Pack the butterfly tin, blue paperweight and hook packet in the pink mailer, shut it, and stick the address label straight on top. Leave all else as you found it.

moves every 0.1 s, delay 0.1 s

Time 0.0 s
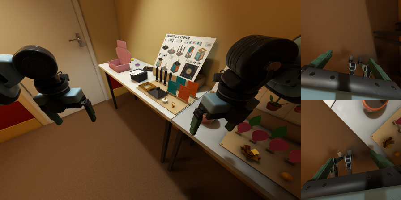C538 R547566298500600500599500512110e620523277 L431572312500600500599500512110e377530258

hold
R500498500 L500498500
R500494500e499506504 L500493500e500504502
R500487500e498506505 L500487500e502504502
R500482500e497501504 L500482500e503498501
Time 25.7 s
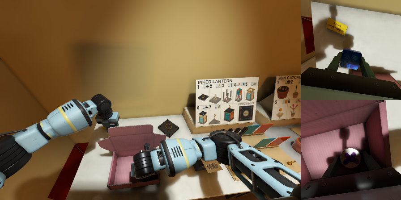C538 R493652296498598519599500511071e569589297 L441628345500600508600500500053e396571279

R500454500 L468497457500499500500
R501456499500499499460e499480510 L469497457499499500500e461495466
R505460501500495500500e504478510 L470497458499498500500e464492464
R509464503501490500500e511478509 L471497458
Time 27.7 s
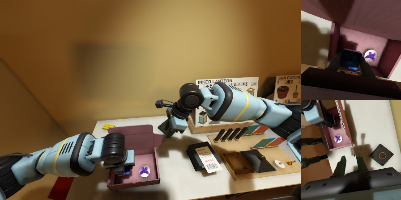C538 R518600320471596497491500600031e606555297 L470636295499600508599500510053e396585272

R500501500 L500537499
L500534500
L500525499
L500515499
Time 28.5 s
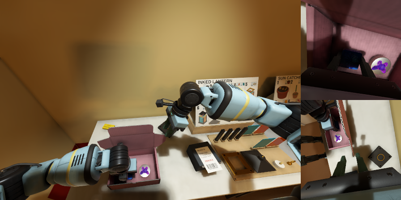C538 R518600320470595497490500599031e606555297 L470652295499600508599500510067e397592268

hold
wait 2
L500483500
L500464500
L500455501e496481511
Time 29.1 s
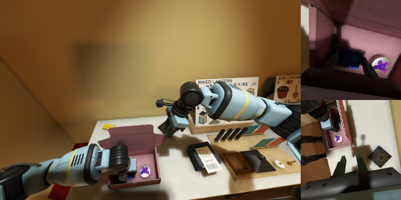C538 R518600320470595497490500599031e606555296 L470647295499600508599500510067e396589269

L498457500500500500540e496480511
L488462501501501500540
L476469501501502500539
L463482502502503500500
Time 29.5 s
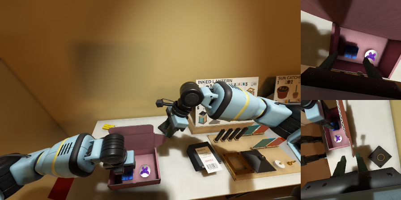C538 R518600320470595497490500599031e606555296 L466629295500600509600500509093e390581270

L453495503502503500500
L448500506502504500500
L449500511503504500500
L451500515503504500500e470481469
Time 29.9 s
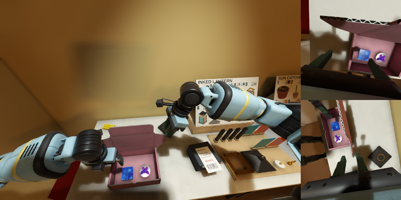C538 R518600320470595497490500599031e606555296 L449627296500599512600499505110e378576261

L451501518503504500500e475481471
L452500521503504500500e480484474
L454501523503504500500e485487479
L463501532503504500500
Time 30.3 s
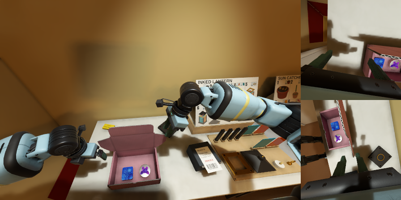C538 R518600320470595497490500599031e606555297 L426627305502599517600499498110e365567246

L473501541504505500500
L488502549504505500500
L500503551503504500500
L507503553503504500500
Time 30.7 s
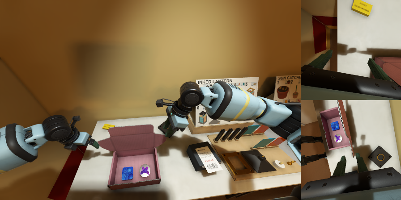C538 R518600320470595497490500599031e606555297 L417628323503598521600499490110e369569252

L509502553504504500500e525504534
L510503552504504500500e527502534
L510503552504504501500
L509504552503504501500
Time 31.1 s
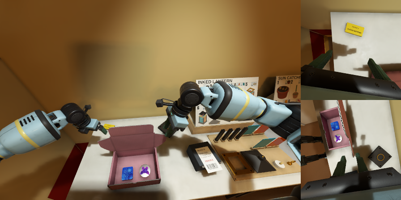C538 R518600320470595497490500599031e606555297 L420629346505597525599499484110e380570267

L509505551503504500500
L508516538503503500500
L506527524
L503534511
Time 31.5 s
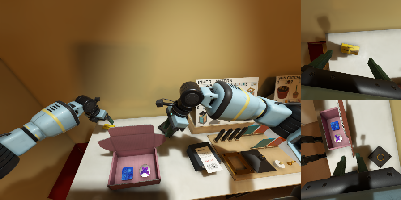C538 R518600320470595497490500599031e606555296 L422632363506596528598499479110e391572276

L502534503
L501522500
L501508500
hold
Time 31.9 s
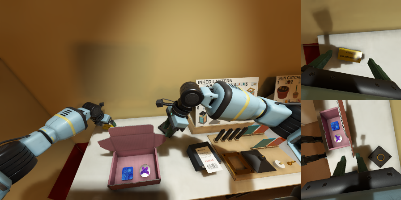C538 R518600320470595497490500599031e606555296 L423645366506596529598500479110e398577278

hold
hold
hold
L500512502500498500500
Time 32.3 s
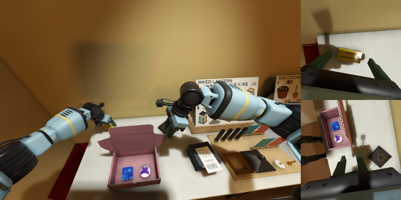C538 R518600320470595497490500599031e606555296 L423645366506596529598500479110e398577278

L500522505500497500500
L501522504500498500500
L501513502
L500506500
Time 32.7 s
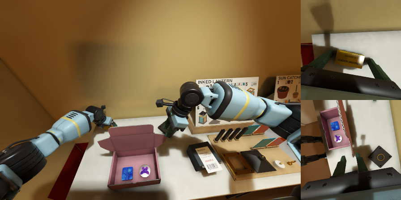C538 R518600320470595497490500600031e606555296 L423652368505596529598500482110e403580279

hold
L500504500500500500460
L500504500500500500460
L500504500500500500460
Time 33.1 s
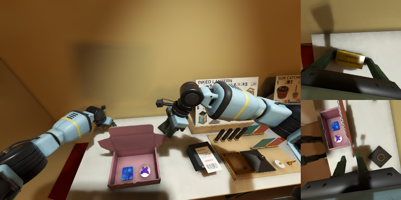C538 R518600320470595497490500599031e606555297 L423652368505595530598500482088e403580279

L500504500500500500460
L499504500499500500490
L499504500499500500490
L499496500500500500490e495495500
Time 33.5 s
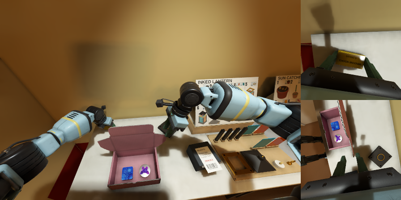C538 R518600320470595497490500599031e606555297 L424652368505596529598500482077e403580279

L499480500500500500490e488488499
L499465501
L500459500
L501461500
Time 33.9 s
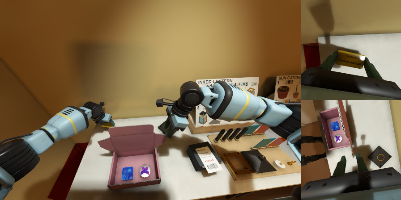C538 R518600320470595497490500599031e606555297 L423640368505596529598500482077e398575279

L500461501
L500471500
L500486500
hold
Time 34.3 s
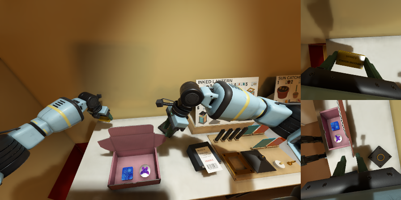C538 R518600320470595497490500599031e606555296 L423628368505596529598500482077e395570279

hold
hold
L499499479500499500500
L499498458500497500500e463500472
L497498447500496500500e459499466
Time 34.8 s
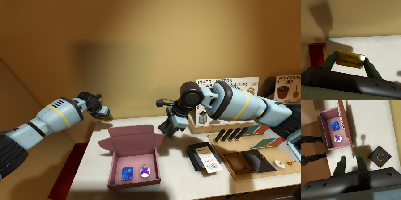C538 R518600320470595497490500599031e606555296 L423627362504596529599500484077e387570273

L499498446500497499500e465499467
L499499446499497499500
L499498446499496500500
L499498446499496500500
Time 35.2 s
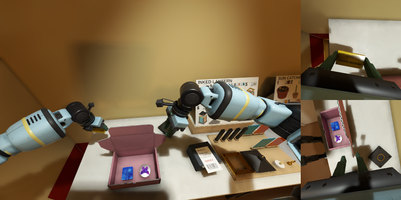C538 R518600320470595497490500599031e606555296 L422627339503595530599500489077e373570259

L500498446499497500500
L504499447499497500500
L511498450499496500500e486495478
L523499455499496500500
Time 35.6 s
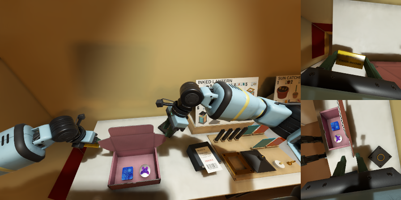C538 R518600320470595497490500599031e606555297 L424626317502595530600500494077e366568247

L534499462500496500500
L543500469500496500500
L547501476499496500500
L549501486499497500500
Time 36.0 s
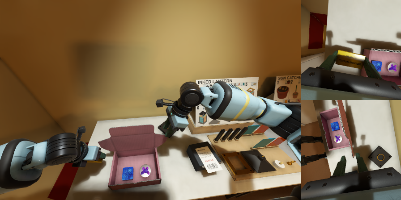C538 R518600320470595497490500599031e606555297 L439625301500595530600500500077e371574253

L550501496500497500500e537518538
L551502508500496500500e543515540
L550502517500496500500e547513538
L549502521500497499500
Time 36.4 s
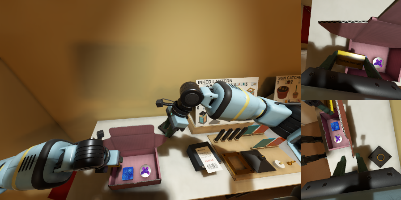C538 R518600320470595497490500599031e606555297 L460626301498596529600500506077e389581269

L546504521500497499500
L536513517
L524524511501499500500
L511533505
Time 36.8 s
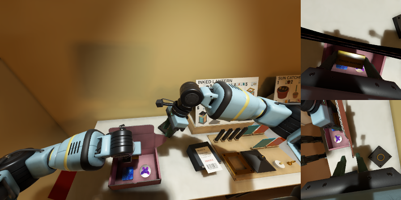C538 R518600320470595497490500599031e606555296 L477629309497596529600500510077e403585276

L503536502e504512494
L500538500e501512493
L499536499e502513492
L499527499e502510493
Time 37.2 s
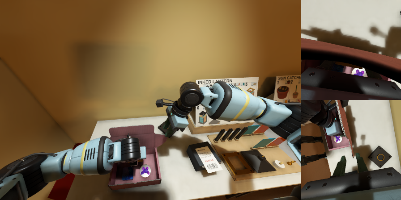C538 R518600320470595497490500599031e606555296 L480646310497595530599500510077e407592274

L500516500500500500500
L500508500
L500503499500500500516
L499503499
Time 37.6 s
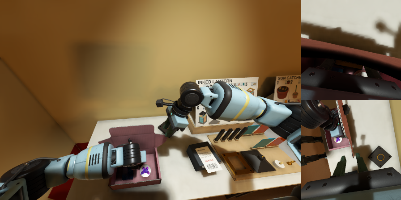C538 R518600320470595497490500599031e606555297 L480651310497595530600500510077e407594273

hold
hold
hold
hold
L498485500
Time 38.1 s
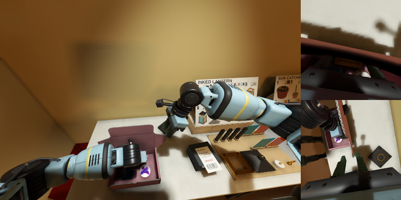C538 R518600320470595497490500599031e606555297 L480651310497595530600500510093e407594273

L498466500
L500454501
L500455500500500500460e497480512
L495459498500505500460
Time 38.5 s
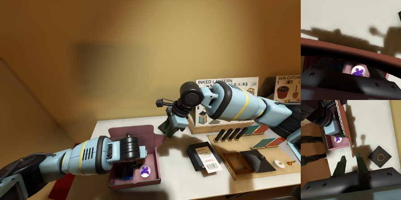C538 R518600320470595497490500599031e606555297 L480635310497595530600500510091e406587276

L488464495499511500460
L480471492499518500460
L475478489500524500468
L472481487500528500500
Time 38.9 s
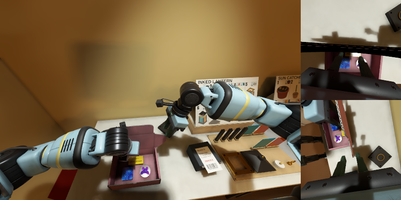C538 R518600320470595497490500599031e606555296 L473623307503596529599500490040e398581276

L471481487500528500500
L471481486500528500500
L471482486500528500500
L472482489500528500500
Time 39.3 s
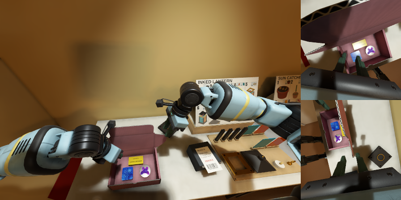C538 R518600320470595497490500599031e606555296 L459613301516595525584500445030e377570263

L473483493499528500500e472477474
L475483499499528500500
L477483506500528500500
L480484515500528500500
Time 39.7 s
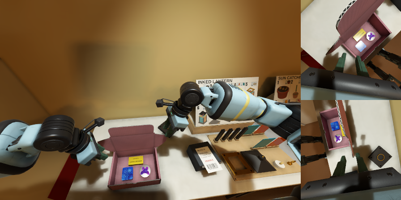C538 R518600320470595497490500599031e606555296 L450607299524596517558500419030e369563255

L482485523500529500500
L484486529500529500500
L486487529500527500500
L491493518500517500500
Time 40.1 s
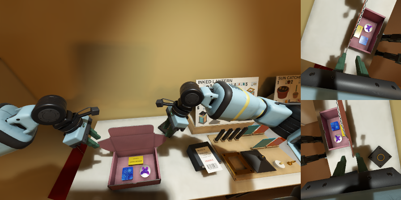C538 R518600320470595497490500599031e606555296 L441600311530595504515499401030e369559257

hold
L500500500
L500500500
hold
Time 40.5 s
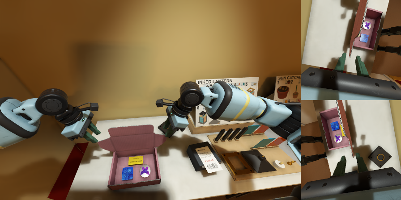C538 R518600320470595497490500599031e606555297 L441599312530595503510500401030e369559258

R500500502 L499500501 B499500500
R499500503500499499500 L499500502 B498501499
R499500504 L499500503 B496501498
R498500505500499500500 L499500504500499500500 B495501497
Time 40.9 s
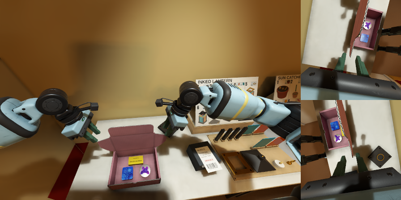C538 R517600321471596497489500599031e605555297 L440599313530595503510499401030e370559258

R498500507 L498500505 B493502496
R498500509 L498500506 B492503495
R496499510500499500500 L497500507501499500500 B491503494
R495499511500498500500 L497500508501498500500 B489503494
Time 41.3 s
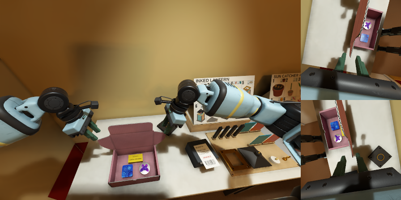C538 R516600325471596496488500599031e603555298 L439599316530595503512500401030e370559259

R496500513 L497500509 B488503493
R496500514500499500500 L497500510500499500500 B487504493
R495499514501498500500 L496500510500498500500 B487504492
R495500515501498500500 L495500511e502496504 B486504492
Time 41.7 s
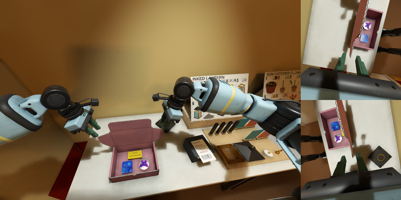C538 R514600331471596496485500599031e599556300 L438599320530595504514500401030e371559260

R495500516500498500500 L495500511500498501500 B485504491
R495500517 L495500512500498501500 B484505491
R494499517500499500500e488496505 L495500512500498500500 B484505491
R493500517500498500500e488496505 L494500512500498500500 B484505491
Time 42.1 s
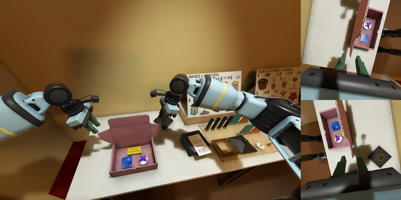C538 R512600338471596495483500599031e594555303 L436599325529596505517500401030e373558262

R493500517 L495500512500498500500 B484504490
R494501517500498500500 L495501512500498500500 B484504490
R494499517 L495500512 B485505491
R494500516501498500500 L495500511500498500500 B485505492
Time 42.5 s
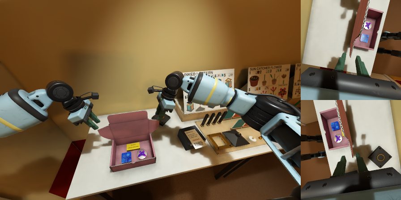C538 R510600345471596494480500598031e588554305 L433599330529596505519500402030e374558264

R493500515 L494500511500498500500 B485504492
R494500514500498500500 L495500510501498500500 B486504492
R495500514 L497500510 B487504492
R494500513500499500500 L496500509500499500500 B488504493
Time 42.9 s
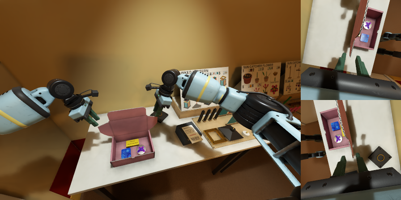C538 R507600352471596493478500597031e582554307 L431599335529595507522500402030e375558266

R494500512501499500500 L495500508500498500500 B489503493
R496500510 L496500507 B491503494
R497500509500499500500 L498500507 B492502495
R497501508 L498500506500499500500 B493502496
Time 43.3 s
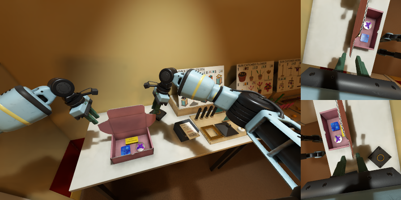C538 R505600356472596493476500597031e577554308 L430599338529595507523500403030e377558267

R497501506500499500500 L498500504 B494502497
R498500504 L498500503 B496501498
R499500503 B497500498
hold
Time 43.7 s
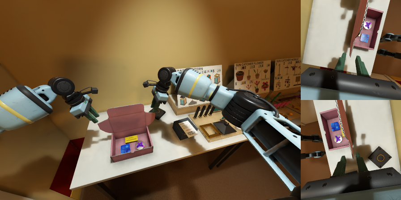C538 R505600358472596493475500597031e575553308 L429599339529595507524500403030e378558268

L500500501
hold
hold
hold
